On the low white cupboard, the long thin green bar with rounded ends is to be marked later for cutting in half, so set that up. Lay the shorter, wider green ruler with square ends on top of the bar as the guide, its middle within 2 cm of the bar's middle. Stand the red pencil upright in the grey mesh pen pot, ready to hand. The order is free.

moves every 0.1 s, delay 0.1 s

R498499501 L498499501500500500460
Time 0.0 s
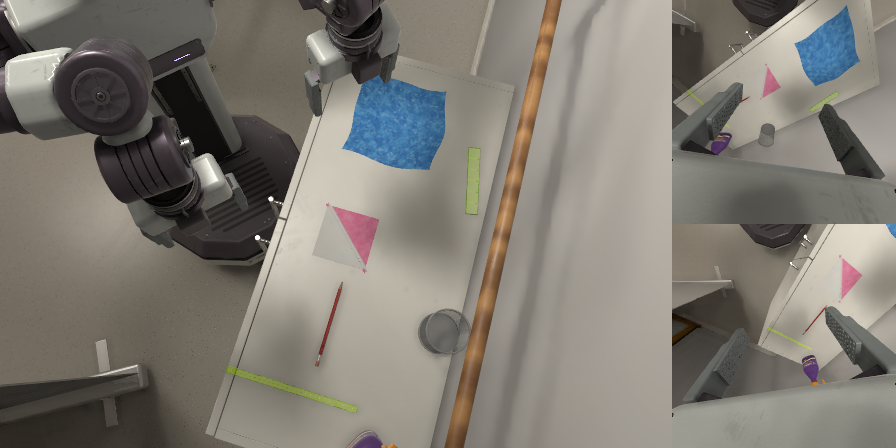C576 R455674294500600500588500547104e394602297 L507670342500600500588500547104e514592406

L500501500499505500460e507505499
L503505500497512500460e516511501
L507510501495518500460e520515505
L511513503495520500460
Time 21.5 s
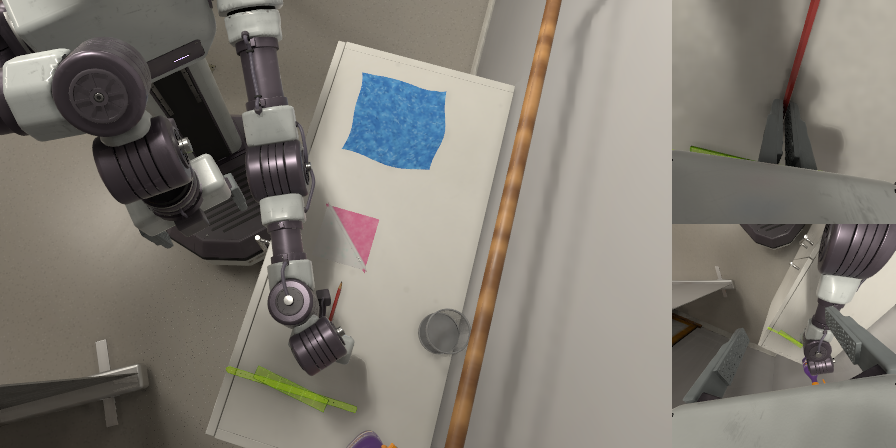C576 R455674294500600500588500547104e394602298 L496765256502600507596500470006e477702325

L508474499489492495500
L511467499485489493500
L513469499485489493500
L516471498485489493500
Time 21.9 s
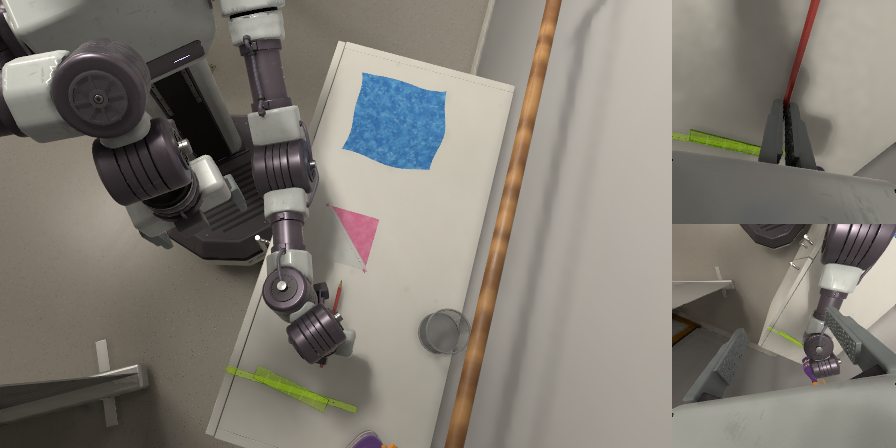C576 R455674294500600500588500547104e394602297 L498757255508600496597491479006e479710329

R500500501 L518472497485488492500
L519472498485488492500
L519472498485488492500
L520472498485489493500
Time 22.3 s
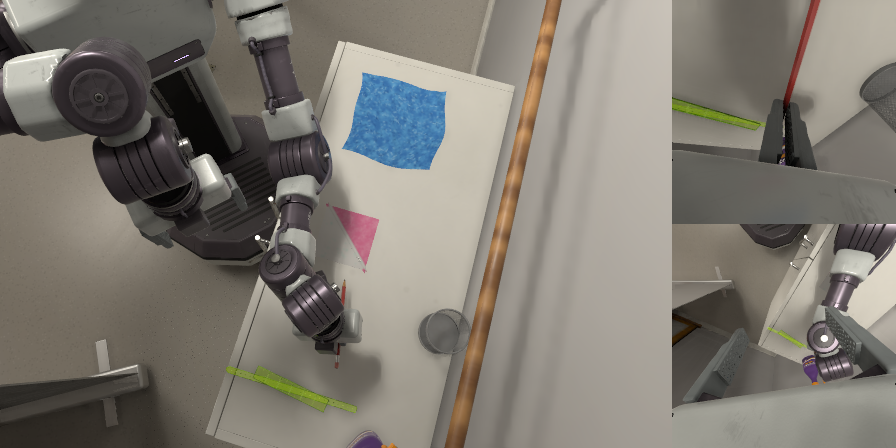C576 R455674294500600500588500547104e394602297 L505747254520596478598479497006e486715335

L520473498485489493500
L521472498484488492500
L521472498484488492500e521493505
L521471499484488492500
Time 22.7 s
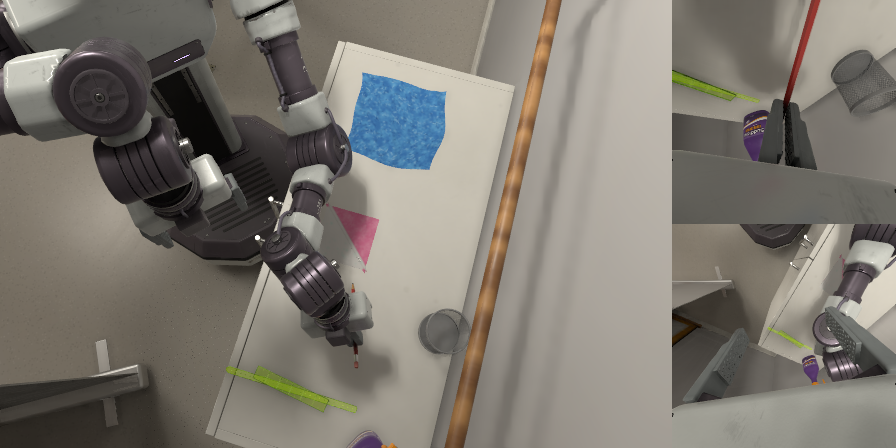C576 R455674294500600500588500547104e394602297 L514735253536585462593470521006e497715339

L521471500485489492500
L521471500485489492500
L521472500485489493500
L521471500484488493500
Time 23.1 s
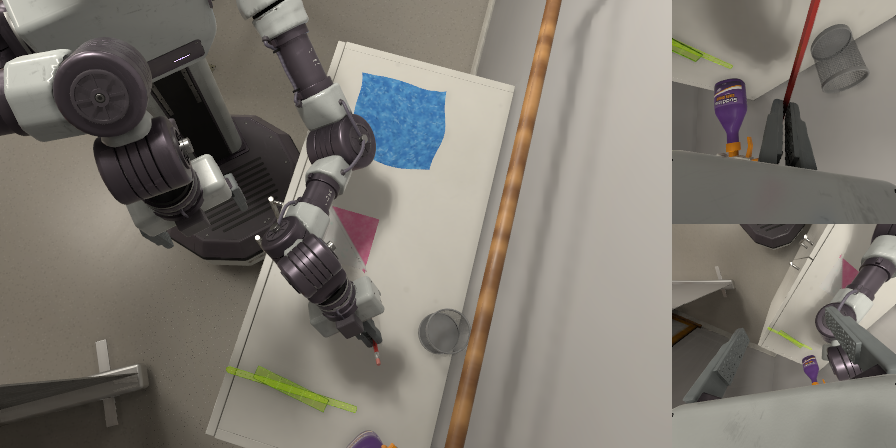C576 R455674294500600500588500547104e394602297 L522724252551572452585467541006e507710341

L521471501484488492500
L522472502485489492500
L523472502485489492500
L524473502485489493500
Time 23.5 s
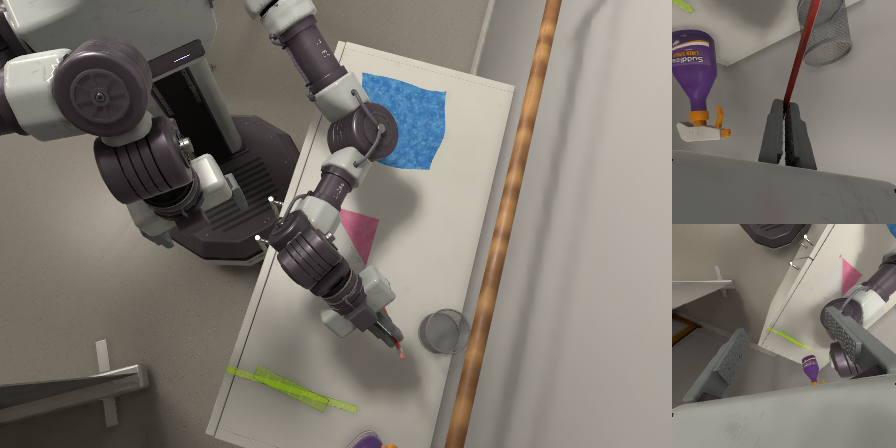C576 R455674294500600500588500547104e394602297 L530715252564557448575469558006e514704342

L524474503485488493500
L525477503485488493500e512479499
L525479503485489492500e510482500
L519485503489492494500e506489500
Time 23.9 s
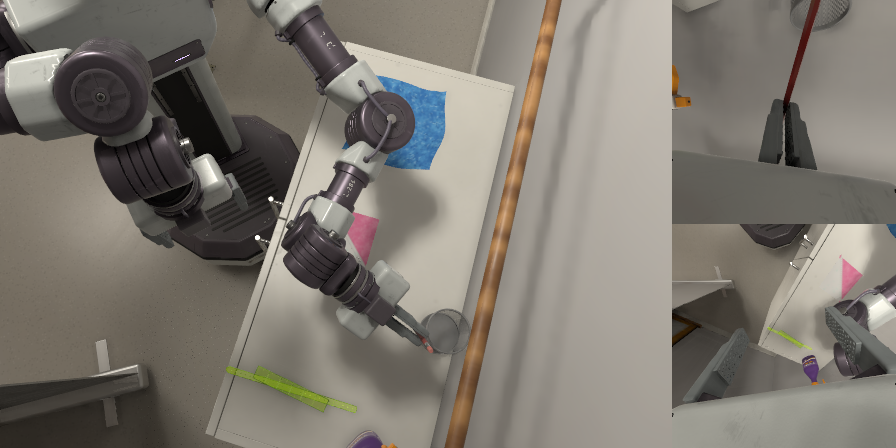C576 R455674294500600500588500547104e394602298 L540705253577540450562475575006e520694342

L510490503493496497500
L503495503497498499500
hold
hold
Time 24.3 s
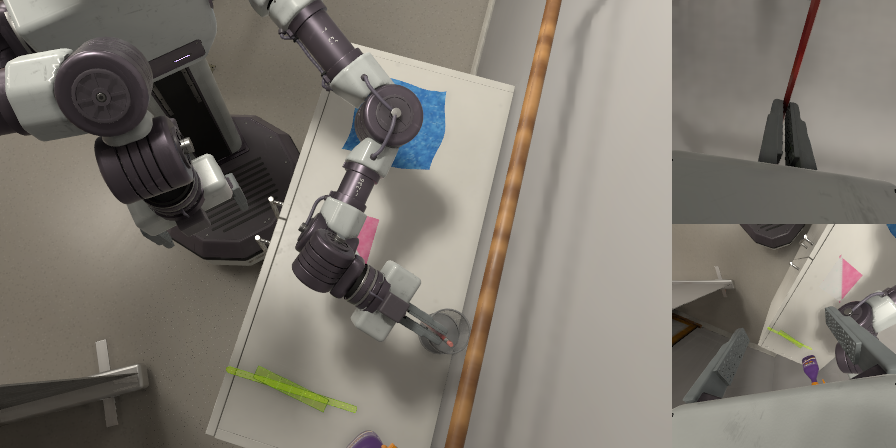C576 R455674294500600500588500547104e394602298 L546701253582530452555481582006e522689342

hold
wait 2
L496499501
hold
L496499501
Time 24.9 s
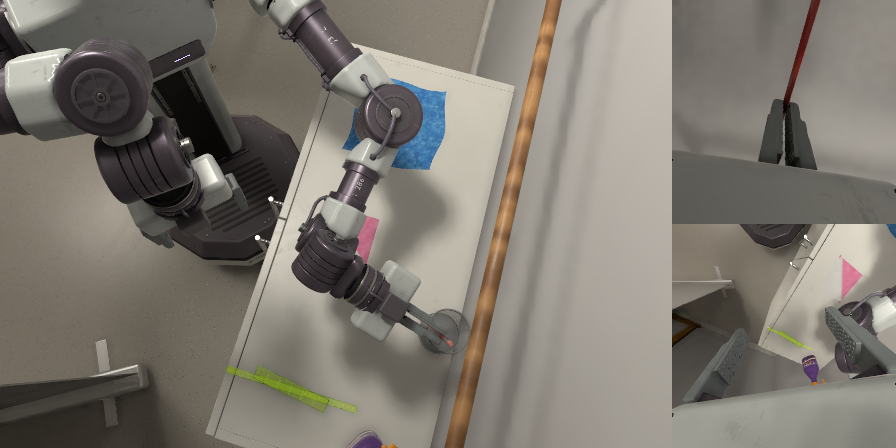C576 R455674294500600500588500547104e394602298 L546701253582530452554481582006e522689342

hold
hold
hold
L511496503494495497500
L522495504488491494500e499498498
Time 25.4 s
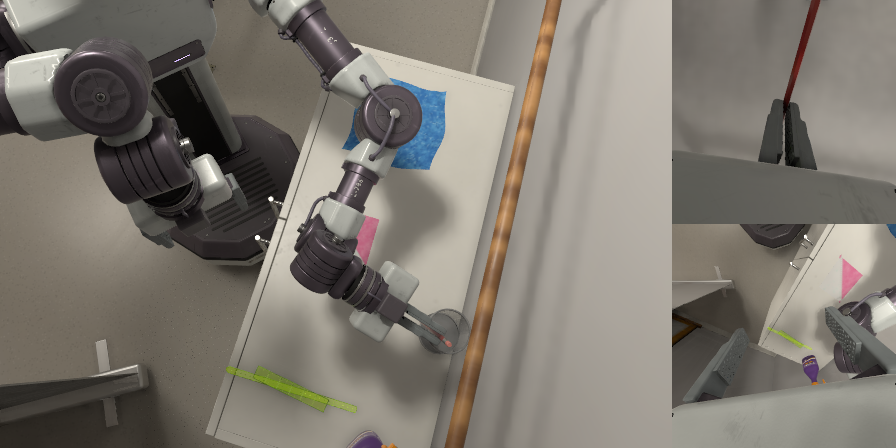C576 R455674294500600500588500547104e394602298 L546701253584528453553482583006e522689342

L529499504485488492500e497500497
L526508504486489492500e491509496
L518526500490493495500e484527497
L509543495e478542500
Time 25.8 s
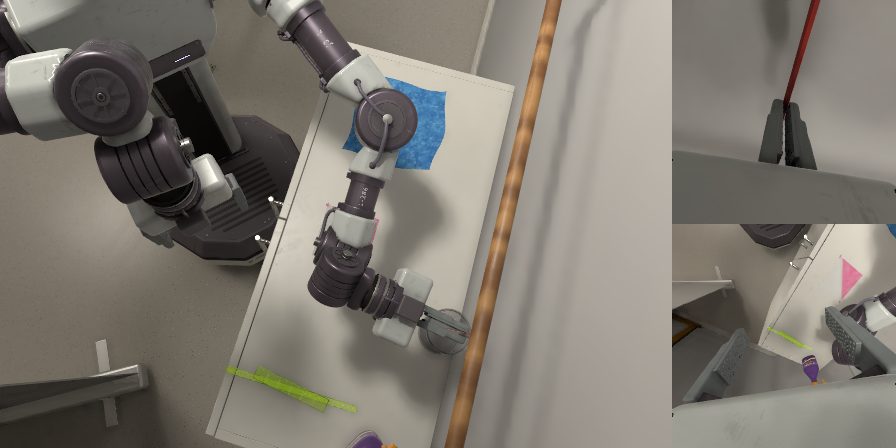C576 R455674294500600500588500547104e394602298 L556703254591513461540493591006e521688340

L503551493e475545501
L500547493
L499539495
L499533496
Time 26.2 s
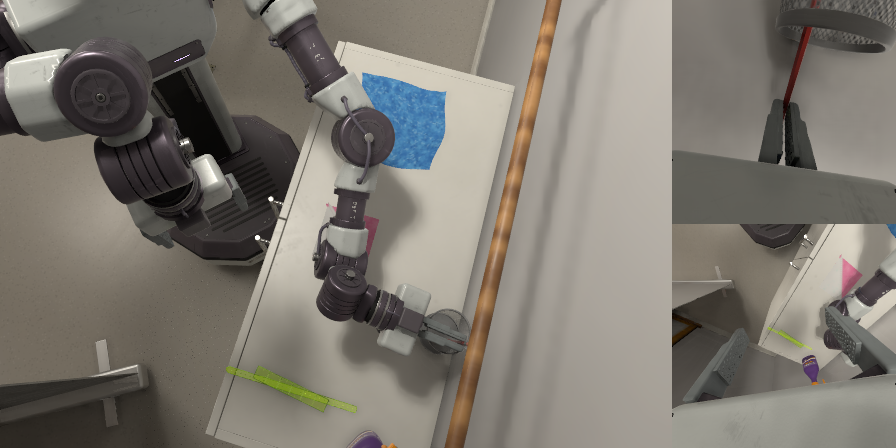C576 R455674294500600500588500547104e394602297 L559721251592511463538494592006e512702340

L498524497
L498517498
L498509500
hold
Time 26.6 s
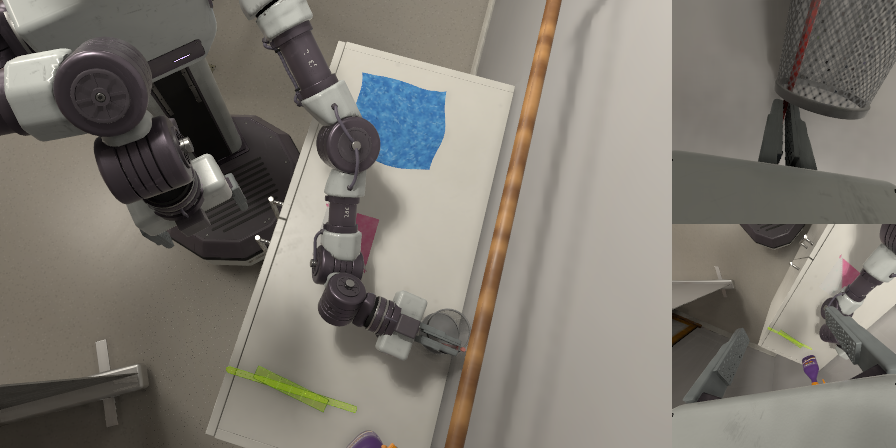C576 R455674294500600500588500547104e394602297 L559730249592511462539494592006e506709340

hold
hold
L499500501500500500524
hold
hold
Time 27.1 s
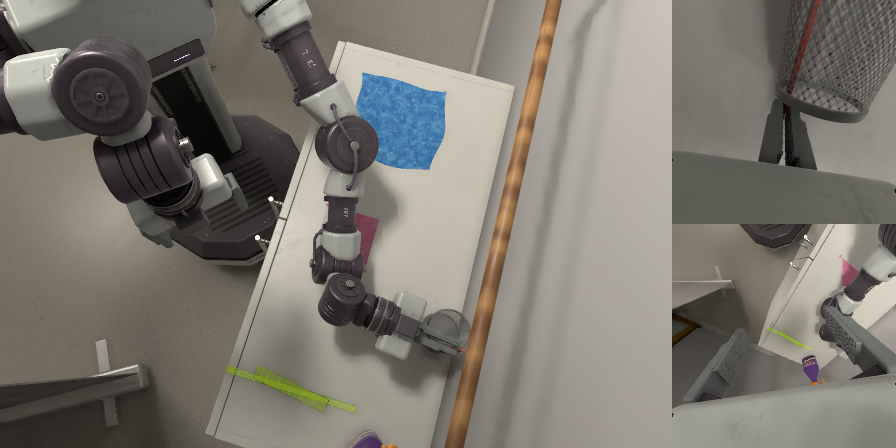C576 R455674294500600500588500547104e394602297 L559730249592511462539494592007e506709340

hold
hold
hold
hold
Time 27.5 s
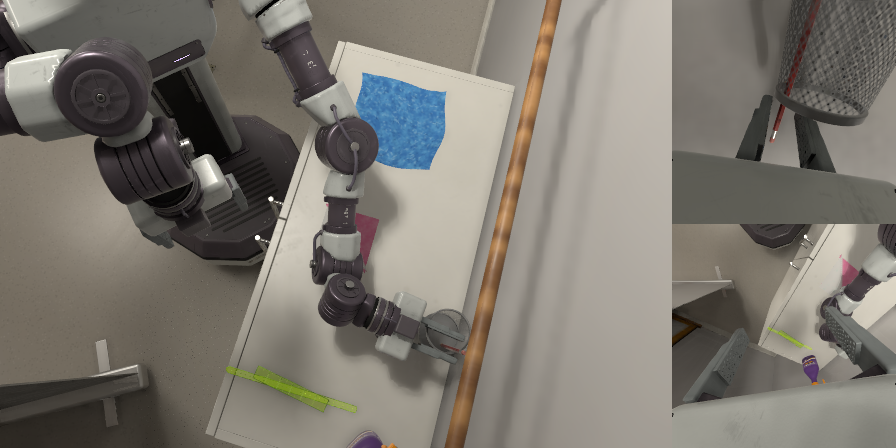C576 R455674294500600500588500547104e394602297 L559731249592511462539495592030e506709340

hold
hold
hold
L500497502
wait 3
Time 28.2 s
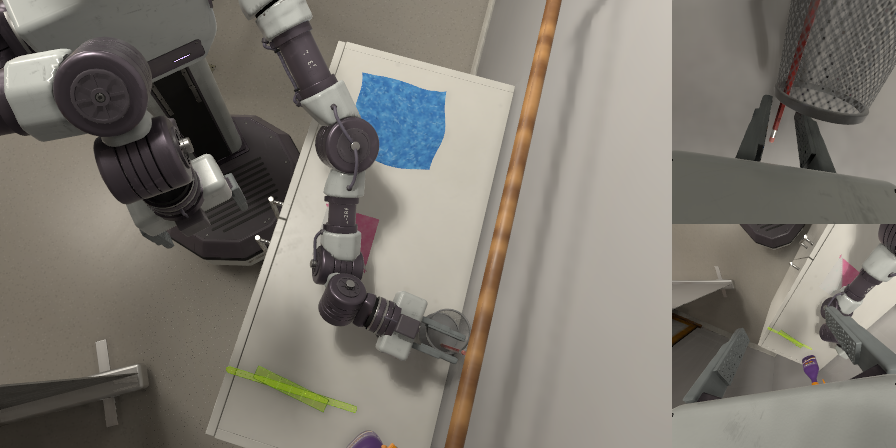C576 R455674294500600500588500547104e394602297 L559730249592511462539495592030e506709340

L488497506
L476494511
L464490515e501492495
L459486518e501479488
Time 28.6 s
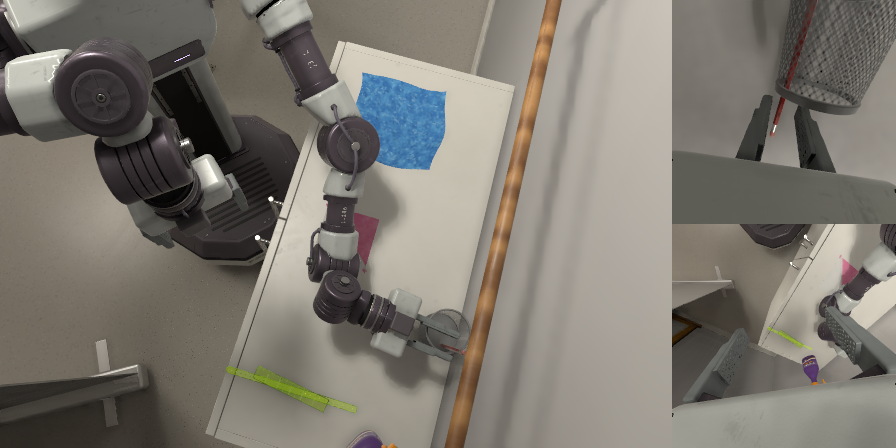C576 R455674294500600500588500547104e394602297 L554729251592511462539495592030e507708340

L457485518e500464480
L460484517e498449474
L466484516e497446476
L472484516e501452485
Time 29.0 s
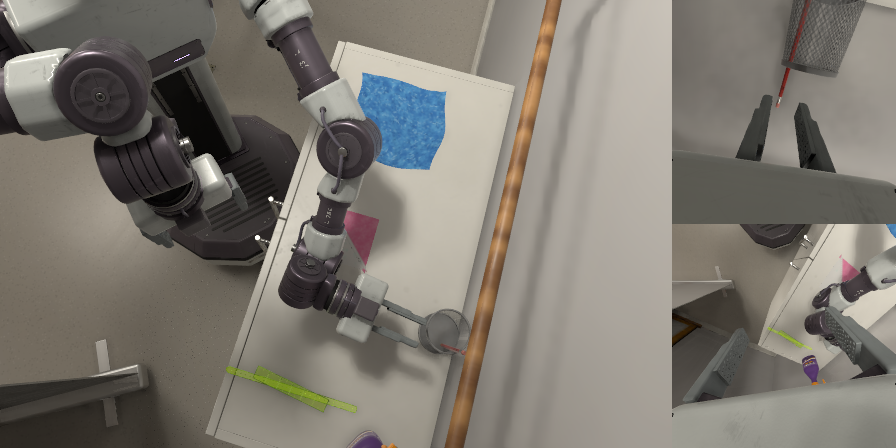C576 R455674294500600500588500547104e394602297 L540725256591511461540495591030e507695333

L479487514e506471496
L489492509
hold
hold
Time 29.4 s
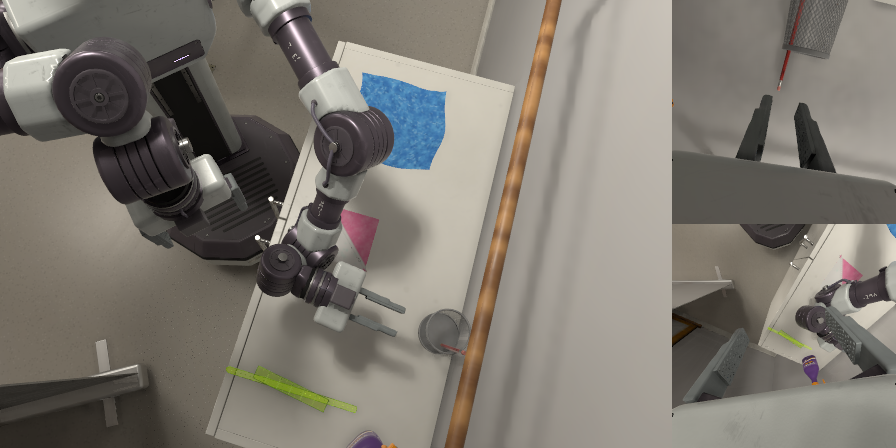C576 R455674294500600500588500547104e394602298 L531721261592511461539494592030e508681330

hold
hold
hold
hold
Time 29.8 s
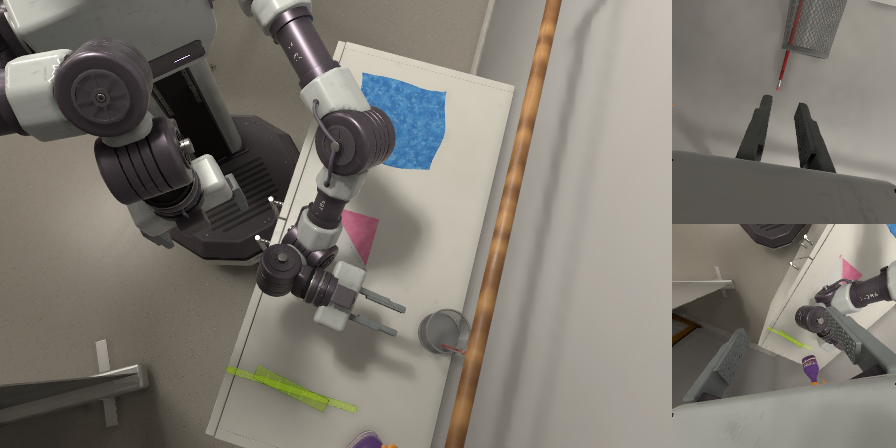C576 R455674294500600500588500547104e394602298 L532721260592511462539495592030e509681330

hold
hold
hold
hold
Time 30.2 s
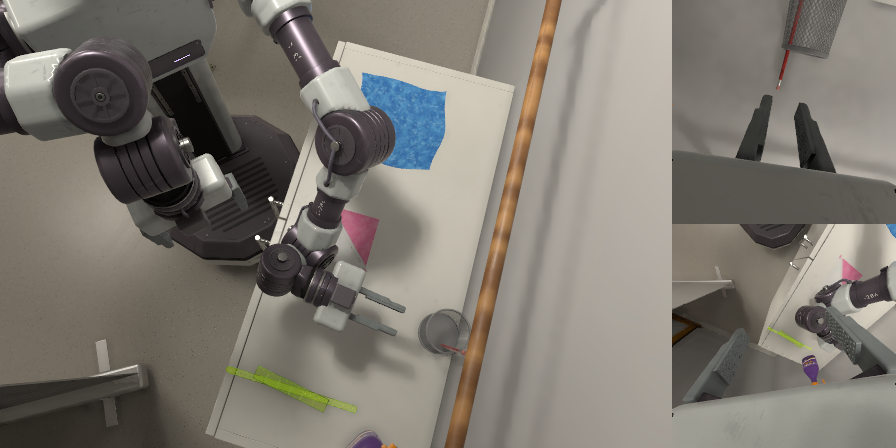C576 R455674294500600500588500547104e394602298 L532721261592511462539495592030e509680330

hold
hold
hold
hold
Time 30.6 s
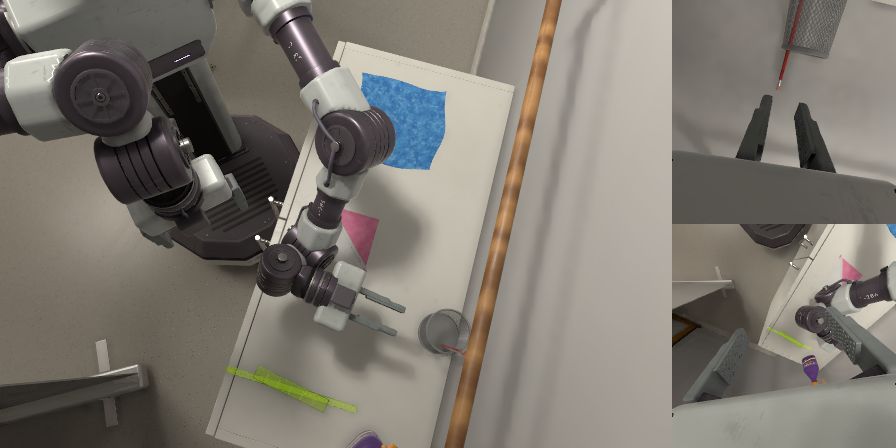C576 R455674294500600500588500547104e394602298 L532721260592511462539495592030e509680330

done
